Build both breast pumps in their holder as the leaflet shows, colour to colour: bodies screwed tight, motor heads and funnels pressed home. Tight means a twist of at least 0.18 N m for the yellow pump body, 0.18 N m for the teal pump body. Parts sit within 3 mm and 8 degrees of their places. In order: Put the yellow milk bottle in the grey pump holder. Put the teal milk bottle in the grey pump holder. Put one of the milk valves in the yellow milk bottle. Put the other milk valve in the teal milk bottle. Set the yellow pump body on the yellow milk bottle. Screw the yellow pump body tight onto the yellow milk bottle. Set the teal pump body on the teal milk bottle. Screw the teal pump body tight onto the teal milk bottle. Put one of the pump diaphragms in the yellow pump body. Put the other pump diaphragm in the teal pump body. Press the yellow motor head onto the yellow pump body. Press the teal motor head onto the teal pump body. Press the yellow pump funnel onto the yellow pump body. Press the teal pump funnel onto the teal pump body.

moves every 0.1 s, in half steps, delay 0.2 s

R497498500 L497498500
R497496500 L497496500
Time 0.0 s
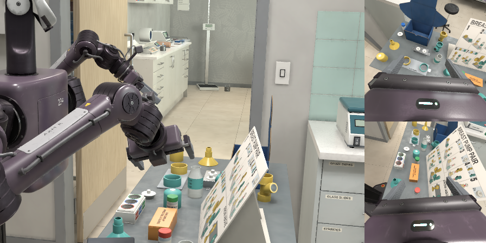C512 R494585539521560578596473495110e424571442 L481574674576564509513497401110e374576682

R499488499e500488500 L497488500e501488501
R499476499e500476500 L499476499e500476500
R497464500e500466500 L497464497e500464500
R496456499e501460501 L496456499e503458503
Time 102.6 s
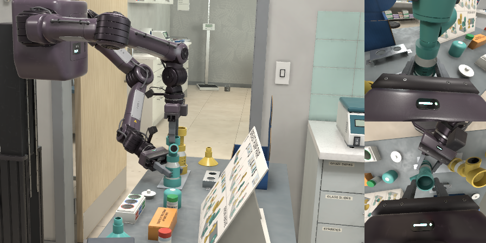C512 R495608673501600500515500599047e450515620 L499637671572531438435500424049e457568773

R499498501500500500500
hold
R497496503500498500500
R497492503500484500500
R499490501500466500500e503470509
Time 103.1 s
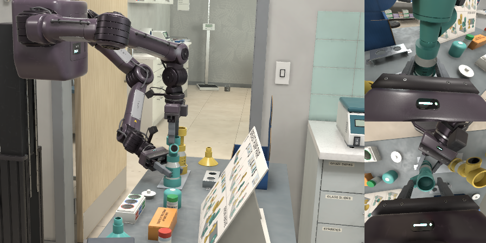C512 R495608673500600500515500599062e450515621 L499637671572531438435500424049e457568773

R499492501500436500500e504460513
R497494500500408500500e503468511
R497498500500396500500
R497500500500394500500
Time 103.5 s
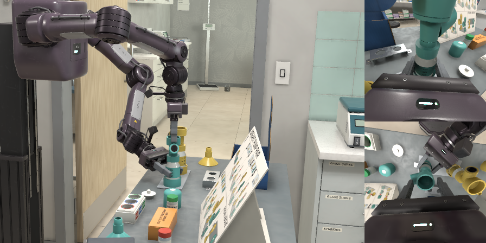C512 R495607673500600500487500599062e450510622 L499637671572531438435500424049e457568773

R499498501500394500500
R499498501499394499500
R496498501499394499500
R496498501500394500500e503472520
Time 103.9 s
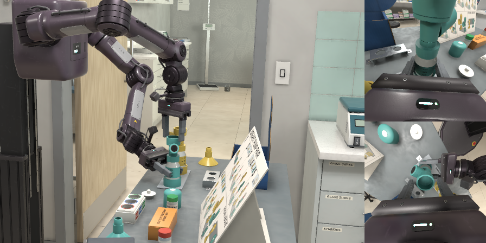C512 R495607673500600500419500559062e450505623 L499637671572531438435500424049e457568773

R499500501500394500500
R499498501499394499500
R497498500499394499500e503496509
R499498501500396500500
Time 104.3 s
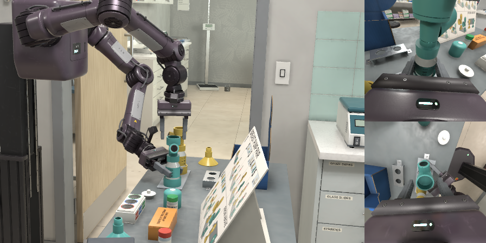C512 R495607673500600500402500481062e450499627 L499637671572531438435500424049e457568773

R497500500500396500500e503506503
R497498500500398500500
R497504500500424500500e503506503
R499506501499454499500e506516503
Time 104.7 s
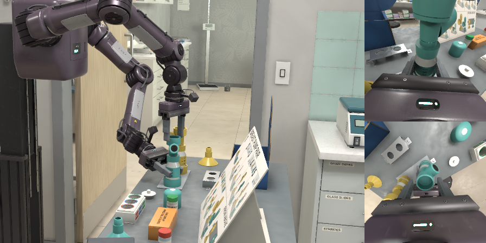C512 R495607673500600500446500416062e450497628 L499637671572531438435500424049e457568773

R497506500500478500500
hold
hold
R497498503500500500480
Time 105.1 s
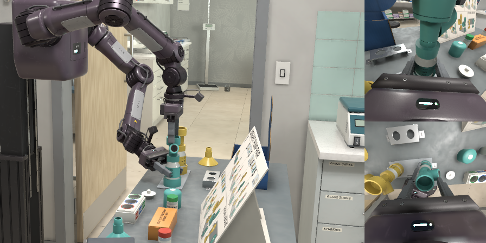C512 R495608673500600500484500401062e451498628 L499637671572531438435500424049e457568773

hold
hold
hold
hold
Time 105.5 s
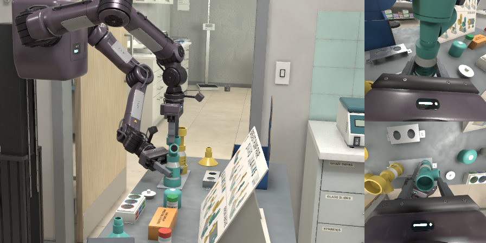C512 R495608673500600500485500401062e451498628 L499637671572531438435500424049e457568773

hold
R497498500499506499500
R497498500499530499500
R497500500500556500500
